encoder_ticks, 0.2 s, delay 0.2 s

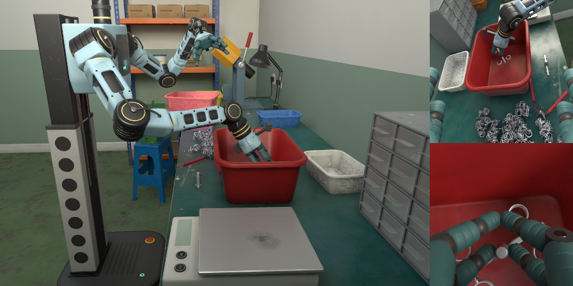R joints 30 38 -38 87 -155 63 -51, 612 -285 82, 57 -8 -81, -12 -99 0, 0, tips 19 -7 130, 19 6 130, -19 14 131, -19 -14 131. L joints 39 37 -9 121 -87 88 -133, 447 102 423, 22 -83 -52, -94 -4 -35, 112, tips 19 66 131, 19 -66 131, -19 -66 131, -19 66 131. Torso joints 691. Camera 384 -1240 487, 6 95 -32, 100 -6 0
2390,2477,1611,3039,281,2765,1473,0,19,-7,130,19,6,130,-19,14,131,-19,-14,131,2494,2468,1946,3420,1057,3050,533,112,19,66,131,19,-66,131,-19,-66,131,-19,66,131,691

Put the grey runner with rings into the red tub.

2369,2452,1598,2971,253,2693,1473,0,19,-10,130,19,8,130,-19,13,130,-19,-13,130,2495,2467,1946,3419,1058,3050,533,112,19,66,131,19,-66,131,-19,-66,131,-19,66,131,691
